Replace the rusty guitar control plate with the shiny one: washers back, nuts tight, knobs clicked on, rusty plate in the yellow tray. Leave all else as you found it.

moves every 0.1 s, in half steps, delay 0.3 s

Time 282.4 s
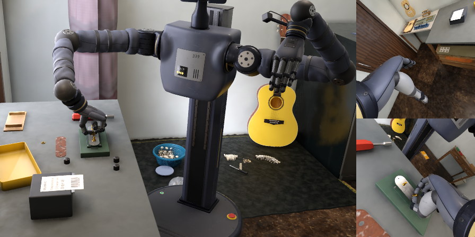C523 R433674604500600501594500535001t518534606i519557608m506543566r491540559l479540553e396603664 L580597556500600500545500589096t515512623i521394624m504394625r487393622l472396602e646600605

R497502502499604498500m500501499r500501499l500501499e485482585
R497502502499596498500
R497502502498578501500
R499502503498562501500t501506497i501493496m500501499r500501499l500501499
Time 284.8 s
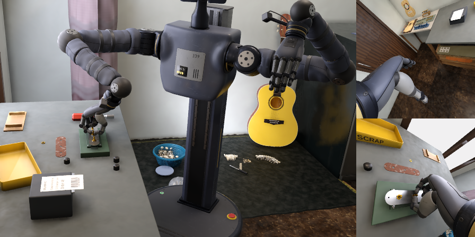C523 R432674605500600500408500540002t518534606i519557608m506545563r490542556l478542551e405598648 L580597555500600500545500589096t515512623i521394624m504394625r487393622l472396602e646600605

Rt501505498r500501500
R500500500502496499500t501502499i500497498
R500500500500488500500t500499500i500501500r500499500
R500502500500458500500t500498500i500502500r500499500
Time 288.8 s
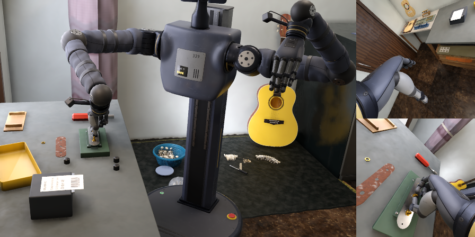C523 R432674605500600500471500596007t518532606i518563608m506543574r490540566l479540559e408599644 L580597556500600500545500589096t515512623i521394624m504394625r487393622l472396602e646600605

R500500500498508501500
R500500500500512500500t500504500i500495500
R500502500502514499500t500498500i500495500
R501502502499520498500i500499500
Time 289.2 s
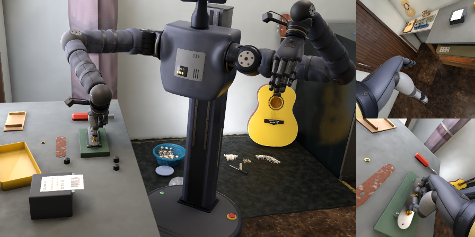C523 R432674604499600500474500596002t517534607i518559608m506543574r490540566l479540559e408599644 L580597556500600500545500589096t515512623i521394624m504394625r487393622l472396602e646600605

R500500500499528498500t501501498i501498498m500500499r500500499e496500505
R500500500500544500500t501505497i501496497m500500497r500500497l500500497
R501500497500562500500t501506498i501495498
R500500500500584500500m500500497r500500497e482510523
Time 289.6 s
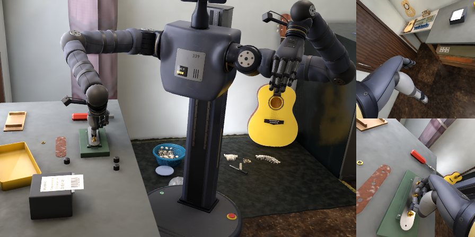C523 R432674605500600500489500599002t517533606i519556608m506543574r490540566l479540559e407600645 L580597556500600500545500589096t515512623i521394624m504394625r487393622l472396602e646601605

R500502500500600500500t500505498i501494497m500500497r500500497l501500498
R499502498500606500500t500506497m500500497l501501498e466512555
R499502498500608500500m500500497r500500497l501501498
R497502499500608500500m500500497r500500497l500500498e462502578
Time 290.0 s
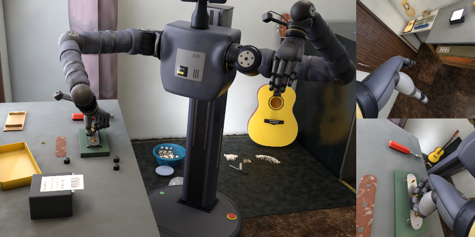C523 R433674604500600500549500587001t518534606i519557608m506544570r491540562l479540556e403602651 L580597556500600500545500589096t515512623i521394624m504394625r487393622l472396602e646600605

R497502499499608498500
R497502499498608501500m500500497r499501497l500500498e469490593
R498502501498608501500
R498500501497606499500e481486590
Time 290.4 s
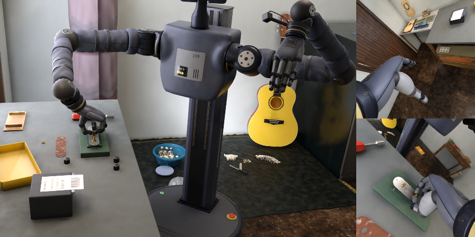C523 R432674604500600501594500533001t517534606i519557608m506544567r491540559l479540554e397603662 L580597555500600500545500589096t515512623i521394624m504394625r487393622l472396602e646600605

R497500502499602498500m500501498r500501499l500501499
R498502501500586500500
R498502501498566501500e499474536
R498500501498556501500m500501499r500502499
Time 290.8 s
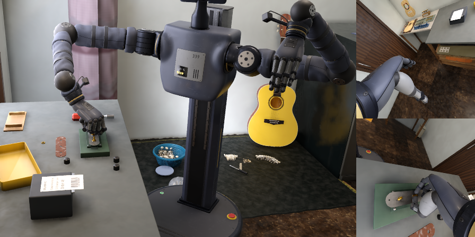C523 R432674603500600501584501446001t517534606i519557608m506544564r490541557l479541552e391599685 L580597556500600500545500589096t515512623i521394624m504394625r487393622l472396602e646600605

R499502503500552500500
R499502503500552500500e499498517
R499502503500554500500e495522522
R499502503500554500500
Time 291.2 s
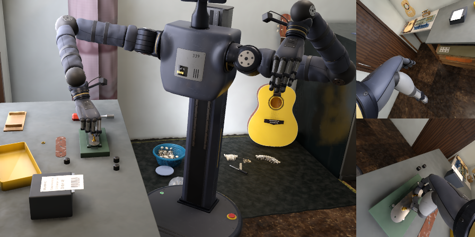C523 R432674603500600501555501416002t517534606i519557608m506545563r490542556l478541551e391595690 L580597556500600500545500589096t515512623i521394624m504394625r487393622l472396602e646601605

R499500503500556500500
R499502503500566500500
R499500503500576500500
R499500503500584500500
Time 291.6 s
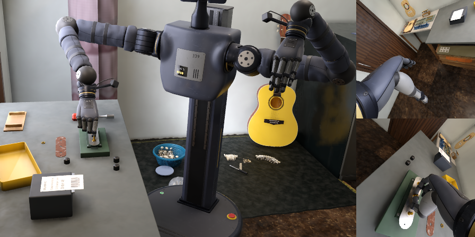C523 R432674603500600500517500401002t517535606i519557608m506545563r490543556l478541551e391597693 L580597556500600500545500589096t515512623i521394624m504394625r487393622l472396602e646600605

R499502503500594500500
R501500502500604500500e517508399
R501500502500608500500
R501500502503610501500e532514393
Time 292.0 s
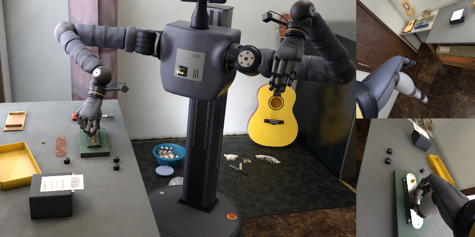C523 R431674604501600500450500413002t517535606i519557608m506545563r490543556l478541551e391602683 L580597556500600500545500589096t515512623i521394624m504394625r487393622l472396602e646600605

R501500502503610501500
R502502503503608501500e540502413
R504502502502608499500e546462419
R503500501503596501500e542450436
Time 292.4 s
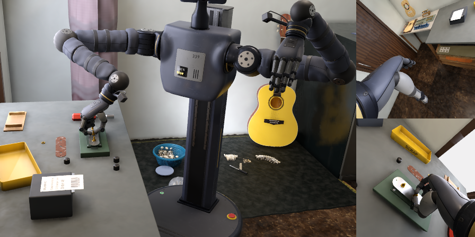C523 R431674604500600499402500479002t517534606i519557608m506545563r490543556l478541551e397605661 L580597555500600500545500589096t515512623i521394624m504394625r487393622l472396602e646600605

R503500501501554502500e527470464
R501500502500518500500
hold
Rt501504498
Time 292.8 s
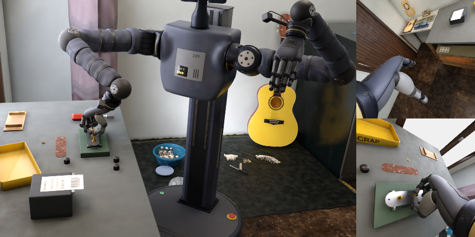C523 R432674604499600500409499542002t517534606i519557608m506545563r490543556l478541551e405598648 L580597555500600500545500589096t515512623i521394624m504394625r487393622l472396602e646601605

R500500500502496499500t501503499i501496498
R500500500502492499500t500501500i500499500
R500502500500476500500t500499500i500501500
R499502498500438500500t499497500i499503500
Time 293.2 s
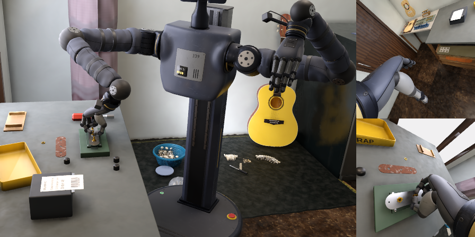C523 R432674605500600500409500542002t518534606i519557608m506545563r490543556l478541551e405598648 L580597555500600500545500589096t515512623i521394624m504394625r487393622l472396602e646600605

R497500499500406500500t500496501i500504500e476476544
R498500501499394498500t500498500
R500500500499394498500i500503500m500499504r500499502l500499502e465480576
R502500499500392500500m500499506r500498506l500499503
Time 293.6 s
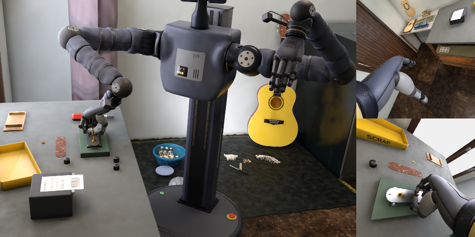C523 R432675604500600501401500510005t517533606i519559608m506545563r490543556l478541551e404596650 L580597555500600500545500589096t515512623i521394624m504394625r487393622l472396602e646600605

R501498497500392500500i499501500r500499505e459516611
R499498498499392498500m500500506r500499503l501499505
R498500501497396499500m500500505r500500502e479504603
R500500500497406499500m500499505r500500502l500499504
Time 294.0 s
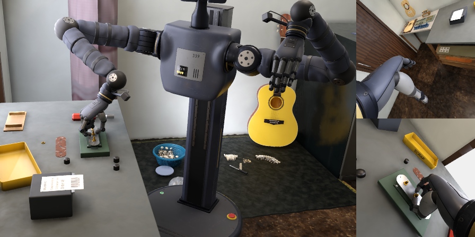C523 R432674604500600501425501433007t517531606i519562608m506544567r490541560l478540554e396592666 L580597555500600500545500589096t515512623i521394624m504394625r487393622l472396602e646601605

R502500499499416498500r500500502l500500502
R499500498501428497500r500500502l500500502
R496498498499444498500r500500502e507464500
R496498498500454500500
